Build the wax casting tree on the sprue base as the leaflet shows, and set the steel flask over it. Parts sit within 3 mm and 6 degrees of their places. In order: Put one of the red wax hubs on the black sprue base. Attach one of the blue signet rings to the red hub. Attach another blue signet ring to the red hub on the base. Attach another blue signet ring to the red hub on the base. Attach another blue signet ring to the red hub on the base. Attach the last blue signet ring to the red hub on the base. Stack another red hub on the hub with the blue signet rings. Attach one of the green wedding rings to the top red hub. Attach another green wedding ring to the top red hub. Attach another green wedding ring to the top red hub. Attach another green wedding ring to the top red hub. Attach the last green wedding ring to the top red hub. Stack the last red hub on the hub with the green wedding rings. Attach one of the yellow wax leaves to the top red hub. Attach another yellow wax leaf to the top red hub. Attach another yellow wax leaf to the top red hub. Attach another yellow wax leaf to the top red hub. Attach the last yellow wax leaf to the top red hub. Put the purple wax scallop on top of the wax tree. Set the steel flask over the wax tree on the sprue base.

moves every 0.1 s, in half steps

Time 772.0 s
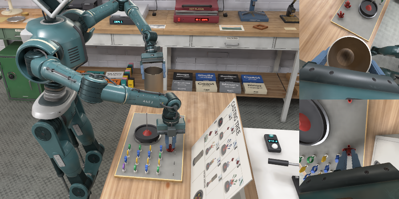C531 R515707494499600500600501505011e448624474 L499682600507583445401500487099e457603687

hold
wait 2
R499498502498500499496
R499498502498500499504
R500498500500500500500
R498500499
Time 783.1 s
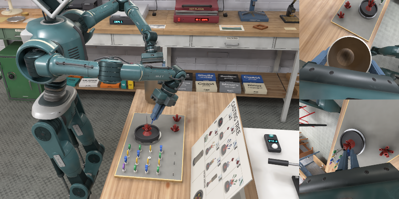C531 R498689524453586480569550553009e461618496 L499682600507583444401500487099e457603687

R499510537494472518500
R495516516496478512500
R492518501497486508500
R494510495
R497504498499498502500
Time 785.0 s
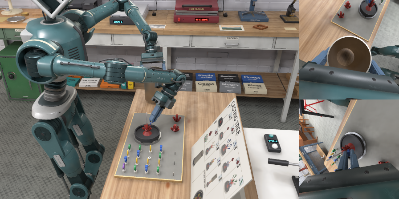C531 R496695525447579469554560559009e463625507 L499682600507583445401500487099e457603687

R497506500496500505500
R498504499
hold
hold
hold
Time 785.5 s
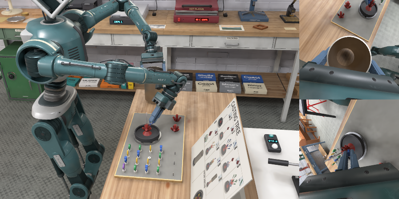C531 R496696525446577467553562558009e464627509 L499682600507583445401500487099e457603687

R500498500497502498500
R500498500495506496515
hold
hold
hold
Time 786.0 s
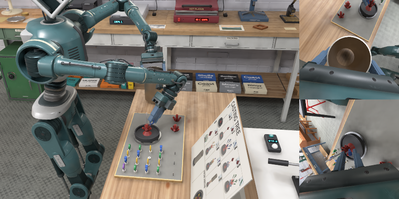C531 R496696525446577467555562556024e464626509 L499682600507583445401500487099e457603687

hold
hold
R502492504
R508484506501502498500e501486508
R514482495503508492500
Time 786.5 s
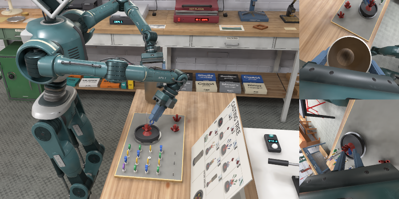C531 R497694526446578468556562556024e464625510 L499682600507583445401500487099e457603687

R514488478504516488500
R515496461508524483500
R513502450509528482500
R501506446510528480500
R489508449509528479500
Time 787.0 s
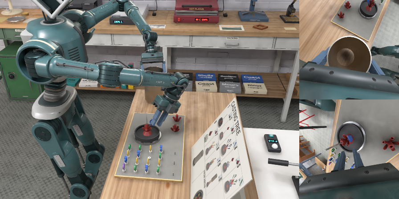C531 R500693516453587484574549546024e460621495 L499682600507583444401500487099e457604687

R479508449509530479500e454476405
R470508450509530479500
R468508450510530480500
R468508453510530480500
R469506451510530480500
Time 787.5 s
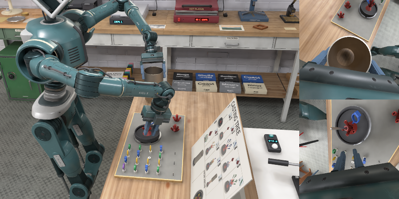C531 R492696501471596503593528523024e446617471 L499682600507583444401500487099e457603687

R470506450509528479500
R469506449509528479500
R469508449510530480500e419498441
R470508450510530480500
R474508452510528480500
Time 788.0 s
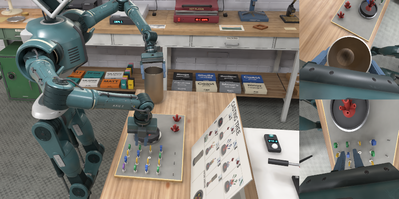C531 R484698488492598517600508498024e425617454 L499682600507583444401500487099e457603687

R480512467508522483500
R487514480504516488500
R495510494502508494500
hold
hold
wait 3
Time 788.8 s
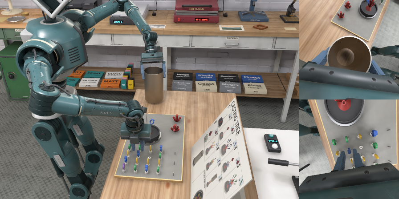C531 R482701484501598520599501489024e415619449 L499682600507583445401500487099e457603687

hold
R498506499
R498512499500502500500
R498520499
R498524499
R500520500
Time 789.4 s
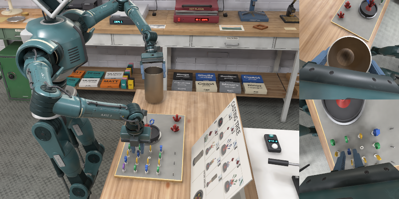C531 R482705484502598520599501488024e416620449 L499682600507583445401500487099e457603687

R500514500
hold
R498502499
R498500499500500500483
hold
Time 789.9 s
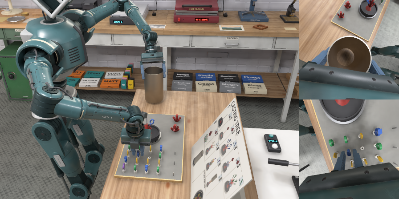C531 R482707484501598520599501488019e416621450 L499682600507583445401500487099e457603687

hold
hold
hold
R499500502500500500497
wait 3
R500490500
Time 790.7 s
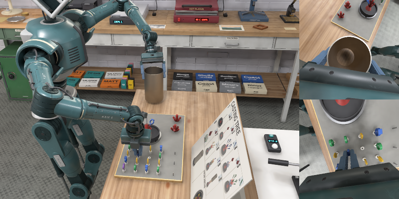C531 R482707484501598520599501488009e416621450 L499682600507583445401500487099e457603687

R499480502
R500464507498508493500
R499454517496518489500
R497456533491526486500e484480495
R494466548489530484500e490480497
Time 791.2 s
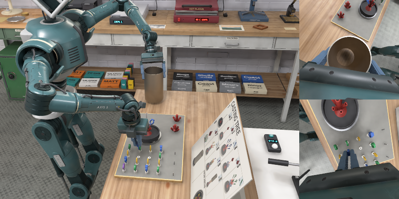C531 R481697489512598514596492474009e412618448 L499682600507583444401500487099e457603687

R492476560488530483500
R491484564488532483500
R491488568489532482500
R491490568491532483500
R491488568491532483500
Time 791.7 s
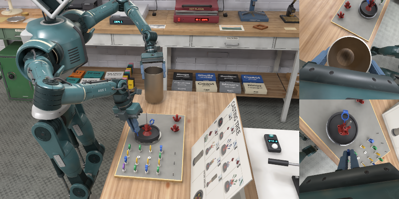C531 R480693506529595496582473450009e419616451 L499682600507583445401500487099e457604687

R491488568491534483500
R491488568489534482500e586494553
R493488568489532482500e591492565
R506490562488532483500
R521492551489532484500
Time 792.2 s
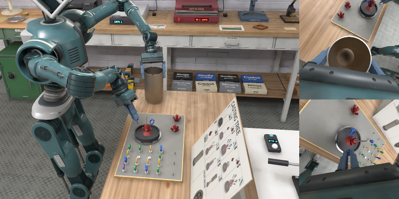C531 R480690524541588475559454434009e441615466 L499682600507583445401500487099e457604687

R532498540491532483500
R532508527489530484500
R522514511493524487500
R510516497494514491500
R503512492496506495500
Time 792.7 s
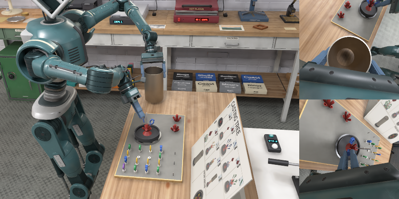C531 R486692528544581461539443427009e453619481 L499682600507583444401500487099e457603687

hold
hold
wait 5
R500502497500502500500
R501504496499502502500
R502506494
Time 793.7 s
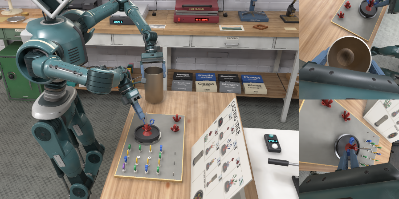C531 R486693527544580459537442427009e453620481 L499682600507583445401500487099e457604687

R501508496499500502500
R502508494
R501508496
R501508496497500498500
R501508496495500496500
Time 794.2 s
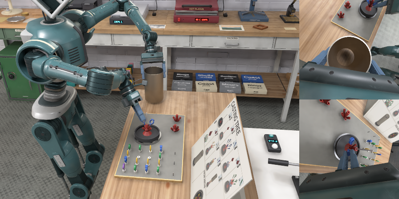C531 R486695526543580458538442428009e453621481 L499682600507583445401500487099e457603687

R501506498494500498500
hold
R500500500498500499500
hold
hold
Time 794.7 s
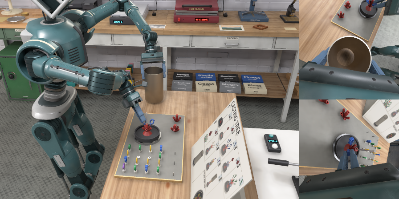C531 R487696526545578456537439430009e454622482 L499682600507583445401500487099e457603687

R497498500499498502500
R497498500499496502515
R500500500499496502500
hold
hold
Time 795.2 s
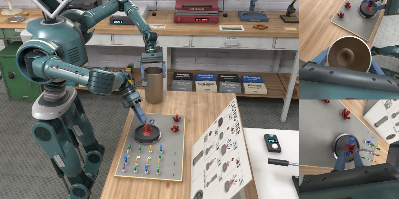C531 R487696526545578456539439431024e454621482 L499682600507583445401500487099e457603687

hold
hold
R495490506
R492480511502498501500
R487472507506492505500
R484470495508484509500e477470467
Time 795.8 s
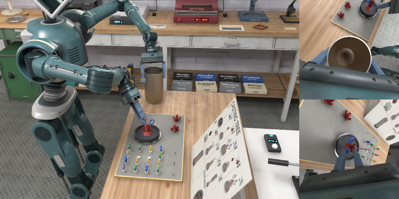C531 R485692527544580460543442431024e453619481 L499682600507583444401500487099e457604687

R478482473512476514500e453470434
R472498451513472515500e428480410
R469506441515470517500e412490408
R472508441515468517500e403490413
R493510447515468517500
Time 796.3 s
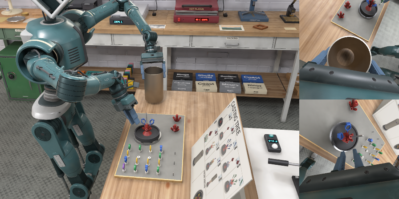C531 R478692514539590483568459440024e434614460 L499682600507583444401500487099e457604687

R516510452515470517500
R537512455514470518500
R549514459514468518500
R553514460515468517500
R553512460513468515500
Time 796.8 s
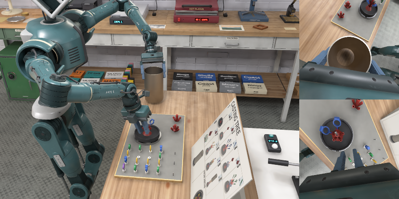C531 R489696503525597505588479458024e423614453 L499682600507583445401500487099e457603687

R554512458513468515500
R553512460515470517500
R550514460515470517500
R546514462513470515500
R533516473512474511500
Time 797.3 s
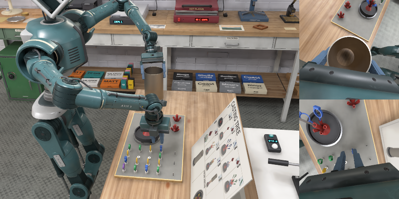C531 R503699493507597523598498482024e431619457 L499682600507583445401500487099e457603687

R519516485510480507500
R508510493505490504500
hold
hold
hold
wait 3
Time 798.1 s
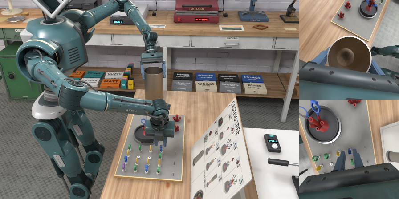C531 R505701492502596527599501488024e434622460 L499682600507583445401500487099e457603687

R498506499
R500514497
R501520498
R500522500
R500518500
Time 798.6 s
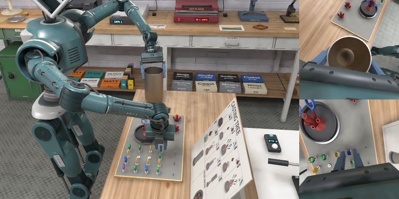C531 R505705491502596527599501488024e435624461 L499682600507583445401500487099e457603687

R498512499
R500506500
hold
hold
R498498499500500500483
hold
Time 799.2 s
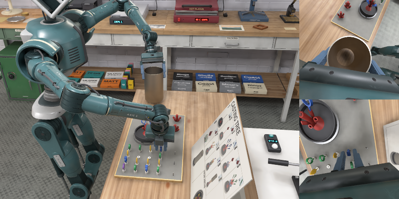C531 R505707491502596527599501488024e435625461 L499682600507583445401500487099e457603687

hold
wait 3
R500500500500500500497
hold
hold
R499492502
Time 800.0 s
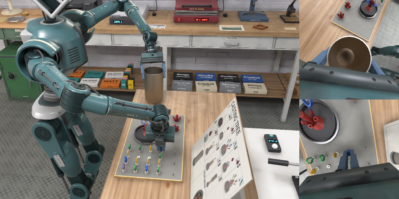C531 R505707491502596527599501488009e435625461 L499682600507583445401500487099e457603687

R498482503e503484500
R496472512502504507500
R495468526505510516500
R492468540506514525500
R489470547510516530500
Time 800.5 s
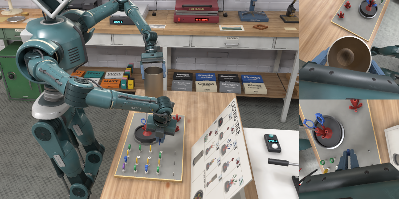C531 R504699498492595531597515481009e438622463 L499682600507583445401500487099e457603687

R490470550510516533500
R490470550510516533500
R491468551510518533500
R491470548509518532500
R487480543510516530500
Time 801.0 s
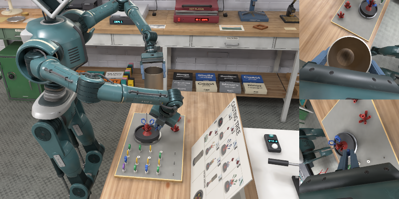C531 R502691511471586542584544468009e446622471 L499682600507583445401500487099e457603687

R485492536509516527500e520510523
R486506522507512520500e515512517
R490514510505508514500e507514510
R493512502504504508500
hold
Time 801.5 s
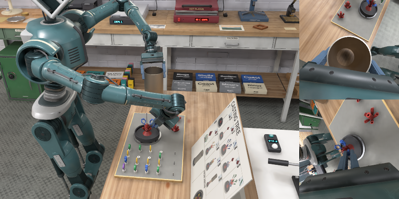C531 R499693515462578549574558465009e449626475 L499682600507583445401500487099e457603687

R498500499500500500500
hold
hold
R500498500
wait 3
R499500502
R498502503497498500500
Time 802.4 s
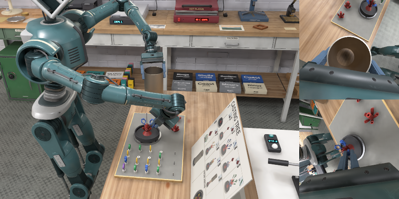C531 R499693515462579549574557465009e449626475 L499682600507583445401500487099e457603687

R496502505496498502500
R495502504496498502500
R495506504498498503500
R495508504
R493508502
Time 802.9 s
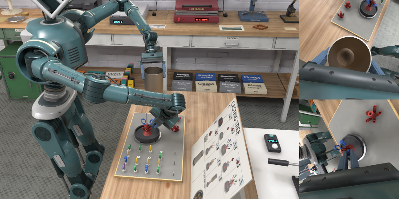C531 R498694516460579546573558464009e450626477 L499682600507583445401500487099e457603687

R494508501500500503500
R494508501502500504500
R496506502504500505500
R497502500502502504500
hold
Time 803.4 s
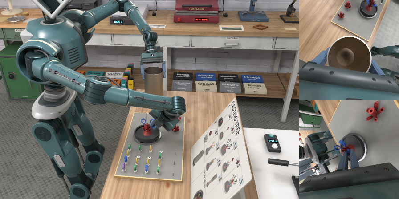C531 R497696517457577547571561465009e451628478 L499682600507583445401500487099e457603687

R498500499500500500500
hold
R500500500
hold
R499498502500500500515
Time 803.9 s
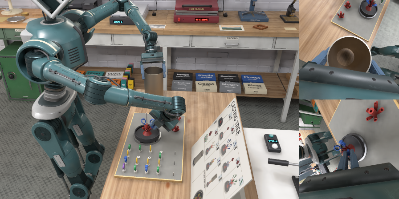C531 R497696517457577547571561465009e451628478 L499682600507583445401500487099e457603687

hold
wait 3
R498500499
hold
hold
hold
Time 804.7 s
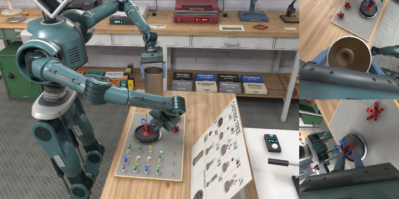C531 R497696517457577547571561465024e451628478 L499682600507583445401500487099e457603687

R505492496
R507484490500500497500
R496484472497496490500
R478490453496490482500
R460500434493486472500e440468427
